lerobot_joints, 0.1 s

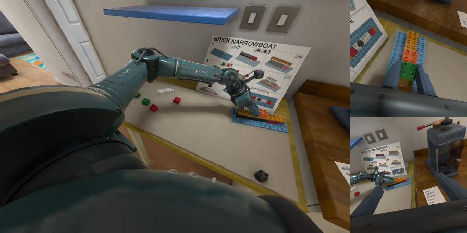R joints 49 75 17 138 -86 86 39, 346 -274 388, 87 33 -37, 34 -94 -5, 110. L joints 87 33 -99 81 -65 32 -33, 603 33 70, 34 -70 -62, -90 -43 0, 30. Torso joints 355. Base. Head 41 47. Camera 89 53 423, 52 45 -73, 66 -75 0
{"right_j1.pos": 48.8, "right_j2.pos": 75.1, "right_j3.pos": 17.1, "right_j4.pos": 138.4, "right_j5.pos": -86.4, "right_j6.pos": 86.5, "right_j7.pos": 38.8, "right_grip.pos": 100, "left_j1.pos": 87.4, "left_j2.pos": 33.4, "left_j3.pos": -99.0, "left_j4.pos": 80.7, "left_j5.pos": -64.9, "left_j6.pos": 31.9, "left_j7.pos": -33.0, "left_grip.pos": 27, "t1.pos": 355.1, "forward.pos": 0.0, "left.pos": 0.0, "turn_left.pos": 0.0, "pan.pos": 41.2, "tilt.pos": 46.9}

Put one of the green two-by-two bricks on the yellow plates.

{"right_j1.pos": 48.8, "right_j2.pos": 75.2, "right_j3.pos": 16.7, "right_j4.pos": 138.3, "right_j5.pos": -86.6, "right_j6.pos": 86.2, "right_j7.pos": 38.7, "right_grip.pos": 100, "left_j1.pos": 86.5, "left_j2.pos": 32.4, "left_j3.pos": -99.9, "left_j4.pos": 79.5, "left_j5.pos": -65.7, "left_j6.pos": 31.6, "left_j7.pos": -32.7, "left_grip.pos": 0, "t1.pos": 354.8, "forward.pos": -0.1, "left.pos": 0.1, "turn_left.pos": 0.0, "pan.pos": 41.0, "tilt.pos": 46.9}
